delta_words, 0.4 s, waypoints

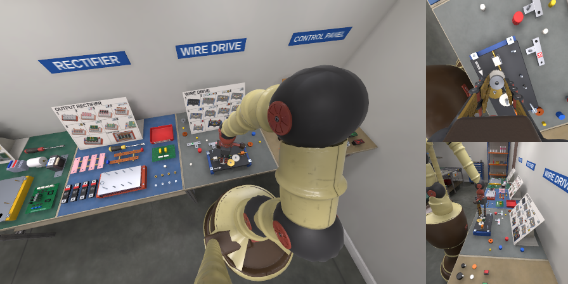R 67 773 354, 0 100 0, 14 0 99, 35. Base. Camera 1730, 0 86 51, 100 0 0

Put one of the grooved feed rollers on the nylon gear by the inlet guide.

R down 10 close 9 B500500500
